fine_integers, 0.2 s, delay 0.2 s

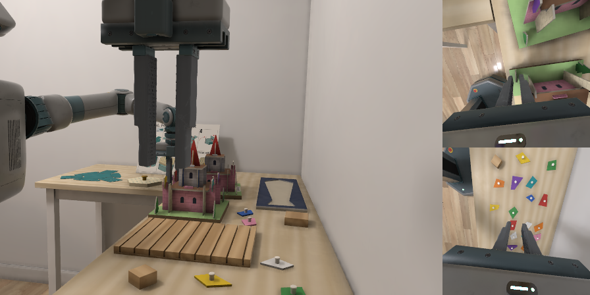R 561 -457 289, 0 0 -100, 96 -27 0, 30. L 505 387 55, 0 0 -100, 98 -21 0, 18. Base. Camera 600 -832 340, 6 99 -11, 100 -6 3
56079,-45716,28855,25011,18973,-47,3007,50458,38701,5455,-24361,-19778,-10,1776,0,0,0

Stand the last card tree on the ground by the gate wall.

56078,-45718,28858,25016,18974,-55,3007,50380,39016,11787,-25183,-18720,-7,1776,-4,-7,-5
